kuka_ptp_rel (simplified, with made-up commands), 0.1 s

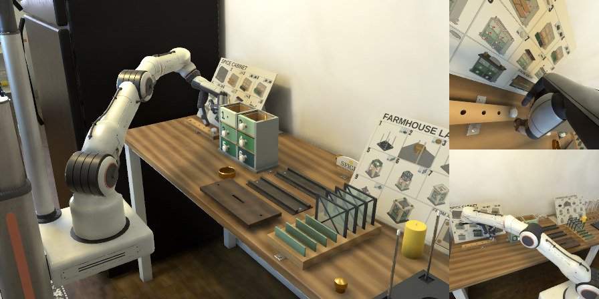R joints -42 55 40 -77 110 32, 677 366 71, -17 -29 -94, 86 -50 0, 21, tips 21 37 176, 21 97 178, 9 61 105, -14 57 94, -30 55 85. Torso joints 363. Base. Camera -218 -1162 694, 48 78 -39, 85 -53 -2

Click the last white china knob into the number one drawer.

PTP_REL {A1 -0.02, A2 0.05, A3 0.71, A4 0.39, A5 -0.79, A6 0.90}
GRIP(21.1)
